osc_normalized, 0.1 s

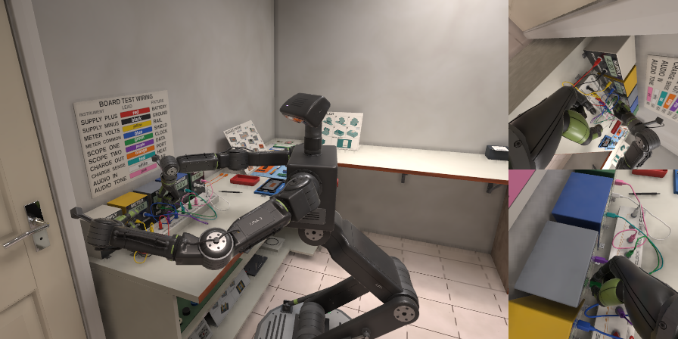R 668 15 87, 56 28 -78, -24 -84 -48, 0, tips 8 50 119, 14 69 128, 7 45 63, -10 43 56, -22 42 51. L 574 318 192, -7 -99 11, -47 13 87, 12, tips 15 -28 124, 15 -66 125, 6 -44 74, -10 -40 66, -21 -39 60. Base. Camera -31 1147 665, 22 -92 -32, -97 -22 -2

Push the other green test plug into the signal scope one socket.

[0.003, 0.006, 0.000, 0.000, 0.000, 0.000, 0.99, 0.000, 0.000, 0.000, 0.000, 0.000, 0.000, 0.000, 0.000, 0.000, 0.000, 0.000, 0.000, 0.000, 0.000, 0.000, 0.000, 0.000, 0.000, 0.000, 0.000, 0.000, 0.75, 0.000, 0.000, 0.000, 0.000, 0.000, 0.000, 0.000, 0.000, 0.000, 0.000, 0.000, 0.000, 0.000, 0.000, 0.000, 0.000, 0.000, 0.000]
